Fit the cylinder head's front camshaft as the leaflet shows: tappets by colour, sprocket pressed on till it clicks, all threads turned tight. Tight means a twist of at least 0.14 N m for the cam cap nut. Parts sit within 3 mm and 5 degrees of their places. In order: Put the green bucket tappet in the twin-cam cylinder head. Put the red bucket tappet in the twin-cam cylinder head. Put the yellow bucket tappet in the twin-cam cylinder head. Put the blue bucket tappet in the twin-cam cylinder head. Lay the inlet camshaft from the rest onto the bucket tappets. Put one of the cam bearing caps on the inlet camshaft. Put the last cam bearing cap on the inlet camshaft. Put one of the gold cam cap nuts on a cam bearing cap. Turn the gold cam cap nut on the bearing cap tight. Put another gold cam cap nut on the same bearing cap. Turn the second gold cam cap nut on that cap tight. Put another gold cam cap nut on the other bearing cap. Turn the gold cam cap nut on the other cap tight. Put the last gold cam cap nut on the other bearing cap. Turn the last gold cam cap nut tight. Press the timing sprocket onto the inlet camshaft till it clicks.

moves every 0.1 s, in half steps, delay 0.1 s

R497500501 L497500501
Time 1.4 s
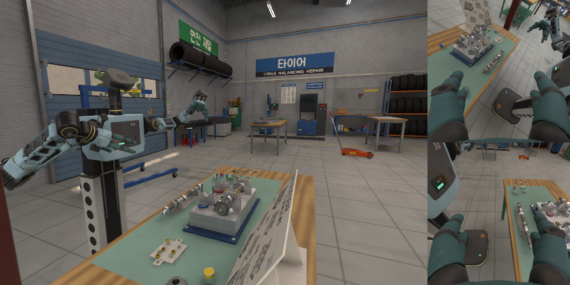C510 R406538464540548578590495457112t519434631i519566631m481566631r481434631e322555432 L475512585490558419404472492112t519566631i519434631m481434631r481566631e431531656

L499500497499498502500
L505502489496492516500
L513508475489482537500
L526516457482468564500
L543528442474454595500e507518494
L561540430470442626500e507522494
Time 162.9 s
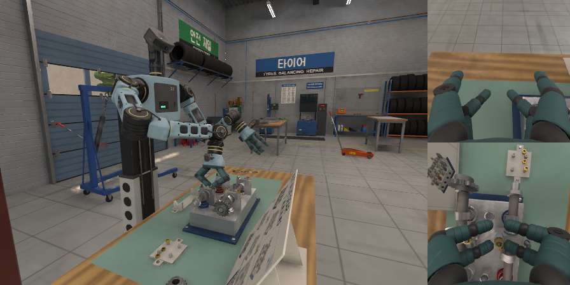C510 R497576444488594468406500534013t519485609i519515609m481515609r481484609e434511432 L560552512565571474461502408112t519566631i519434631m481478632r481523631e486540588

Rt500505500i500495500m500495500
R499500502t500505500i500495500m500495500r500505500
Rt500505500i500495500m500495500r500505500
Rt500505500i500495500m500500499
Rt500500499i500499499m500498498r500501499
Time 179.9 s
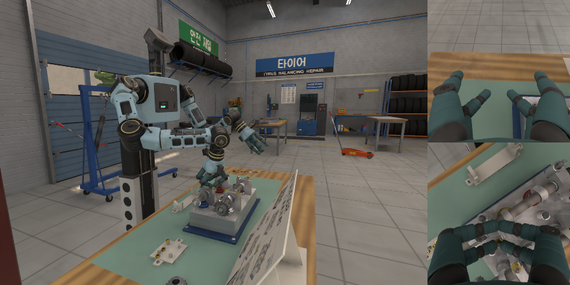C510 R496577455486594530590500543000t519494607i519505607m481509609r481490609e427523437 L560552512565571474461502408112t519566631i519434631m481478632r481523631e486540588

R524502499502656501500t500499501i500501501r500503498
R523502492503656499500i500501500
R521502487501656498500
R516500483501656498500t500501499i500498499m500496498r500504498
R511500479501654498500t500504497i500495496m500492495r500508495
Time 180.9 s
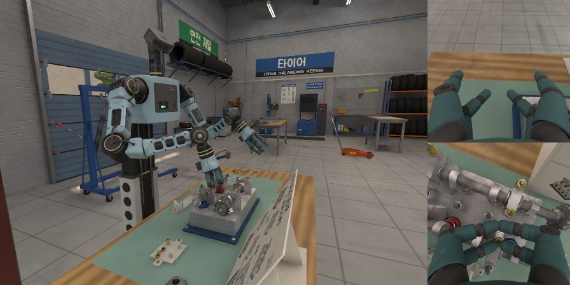C510 R504577449533594494483500401000t519494607i519506607m481509609r481490609e411536447 L560552512565571474461502408112t519566631i519434631m481478632r481523631e486540587

R488502487499608497500
R492500492498562499500t500501499i500498499m500496498r500505498
Rt500504497i500494496m500492495r500508495
Rt500505496i500492494m500490493r500511493
Rt500503498i500495497m500492495r500509495
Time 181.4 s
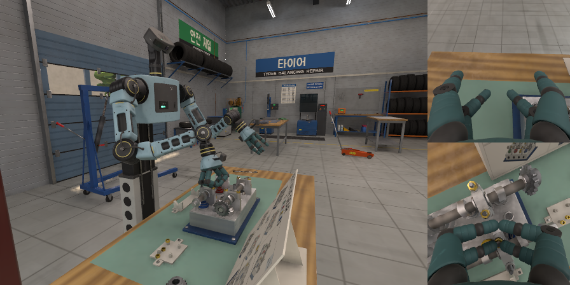C510 R502577445522594474425500434000t519493608i519507607m481509609r481490609e415541457 L560552512565571474461502408112t519566631i519434631m481478632r481523631e486540587

Rt500500501i500500501m500497498r500504498
Rt500498501i500502501r500503498
R498500499t500495501i500505501m500501499r500500499
R498496499t500492501i500508501m500504500r500496500
R498492499t500492501i500508501m500506500r500495500
R494490500503474503500r500495501e491490479
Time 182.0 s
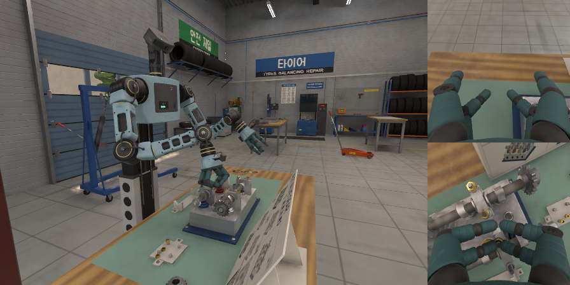C510 R502577445522594474424499435004t519490608i519510608m481510609r481490609e415542457 L560552512565571474461502408112t519566631i519434631m481478632r481523631e486540587

R487494499506428507500t500498500r500497500e477476451
R482498497509384515500i500501500m500501500e469462429
R482500492509358519500
R485498489507348520500
R487498484502346520500r500504498
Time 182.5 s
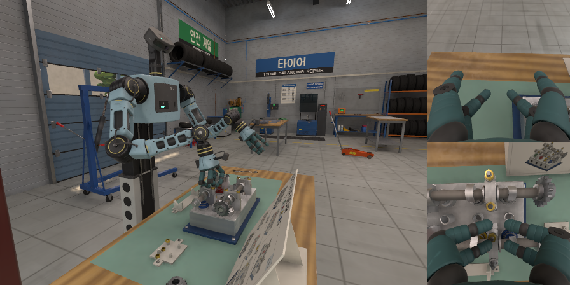C510 R501577446525596489466498406015t519484609i519515609m481515609r481481611e412537448 L560552512565571473461502408112t519566631i519434631m481478632r481523631e486540588

R493498486498346521500
R498498488493346521500
R503498493488348519500
R509498495485348515500
R512498498483346510500
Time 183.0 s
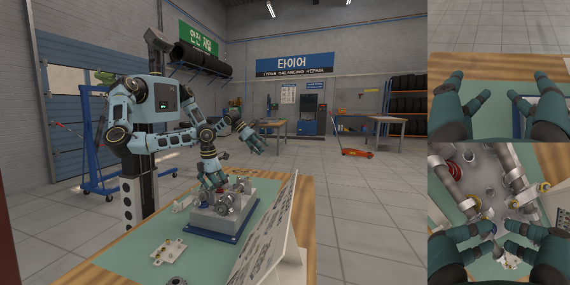C510 R499577443509599507567499426015t519484609i519515609m481515609r481485609e418527438 L560552512566571474461502408112t519566631i519434631m481478632r481523631e486540587

R512500503480346507500
R514500508478346502500
R514500512477346497500
R514498519479346493500
R512498522481348488500
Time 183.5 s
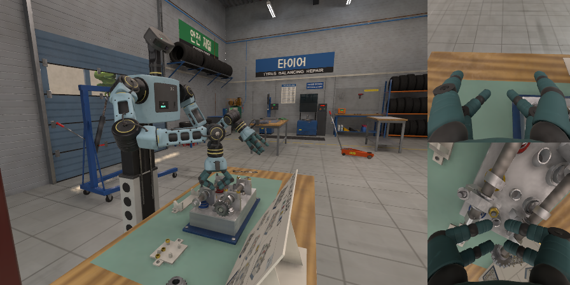C510 R502577443501600496597500526015t519484609i519515609m481515609r481485609e425521435 L560552512566571474461502408112t519566631i519434631m481478632r481523631e486540588

R508500527485348485500
R505500530488348482500
R500500532492346482500
R495500533499346482500
R491500533501346487500
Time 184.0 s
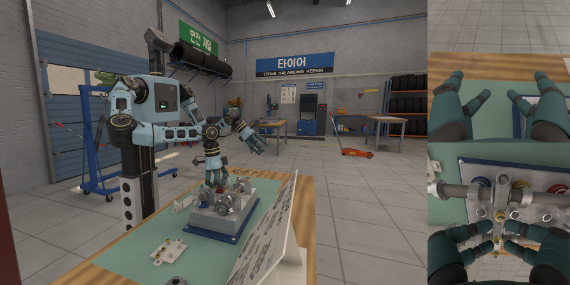C510 R504577448518598495522501597015t519484609i519515609m481515609r481485609e421517430 L560552512565571474461502408112t519566631i519434631m481478632r481523631e486540588

R488500530503346493500
R485500526502346496500
R483500521503346499500
R482500517501370498500
R487498510501416498500
